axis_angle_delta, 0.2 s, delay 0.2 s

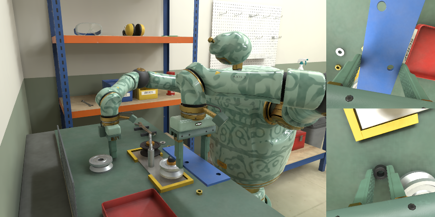R 594 -124 41, -2 2 -100, 6 100 2, 23. L 483 237 149, 0 1 -100, 100 -2 0, 66. Base. Camera 822 716 446, -45 -85 -26, -88 47 0

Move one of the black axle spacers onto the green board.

right position: -0.1 -0.1 -0.4; rotation: 0.18 -0.96 -0.22 0.1; gripper: 0.0
left position: 0.0 0.0 0.2; gripper: 5.5
